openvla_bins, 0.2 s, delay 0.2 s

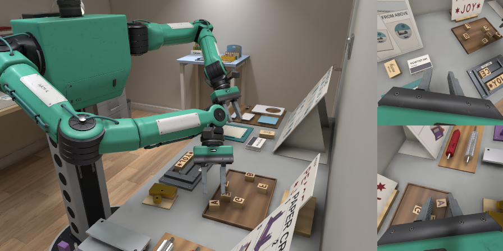R 71 179 796, 1 96 -27, -100 2 3, 38. L 180 -29 1123, 34 92 -20, -87 23 -44, 38. Base. Camera 562, -3 -91 -41

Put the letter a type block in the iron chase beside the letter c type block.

128 138 133 128 129 128 87 128 128 128 128 128 128 88 128 128 128
